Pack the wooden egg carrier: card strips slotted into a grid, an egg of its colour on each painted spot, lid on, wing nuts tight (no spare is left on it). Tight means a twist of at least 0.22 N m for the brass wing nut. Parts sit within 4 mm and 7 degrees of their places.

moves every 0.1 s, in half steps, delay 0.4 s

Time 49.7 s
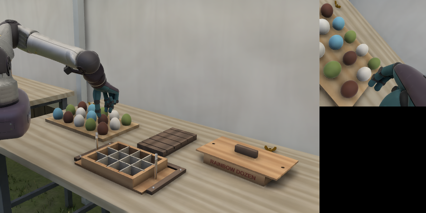C517 R449596551501600501529499596051t515514624i523579625m506580625r490540566l479539559e366528557

R498510500502488500500
R498502498500496500500
hold
R500500498
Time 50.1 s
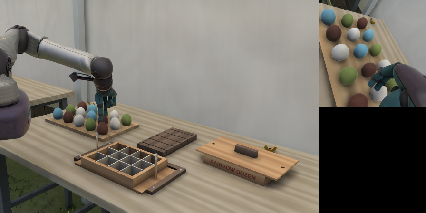C517 R447603559500600499494501600051t515514624i523579625m506580625r490540566l479539559e372533559

hold
R499510496
R500526498
R500538498
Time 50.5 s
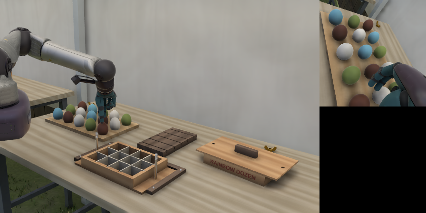C517 R446605560500600500485500599051t515514624i523579625m506580625r490540566l479539559e373534559

R500544498t500502500i500499500m500499500e505528503
R500536498t500506500i500495500m500495500
R500524498
Rt500505500i500495500m500495500
